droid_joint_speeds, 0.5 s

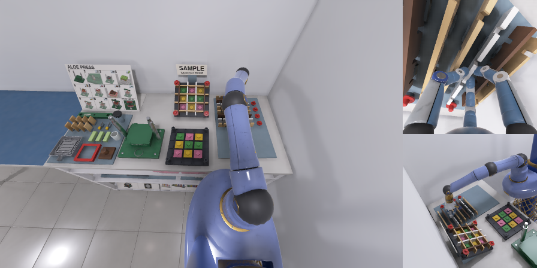R joints -11 71 -41 49 44 64 -23, 727 -56 47, 15 -1 -99, 99 3 15, 11, tips 0 -10 146, 12 9 147, -12 9 147. Torso joints 524. Base. Head 1 57. Camera 11 153 735, 54 1 -84, 2 -100 0

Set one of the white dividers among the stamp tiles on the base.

[-0.06, -0.09, 0.01, 0.21, 0.00, -0.09, -0.07, 1.00, 0.000, 0.000, 0.000, -0.001, -0.006, -0.003, 0.000, 0.000, 0.000, 0.000, 0.000, 0.000, 0.000, 0.00, 0.00]
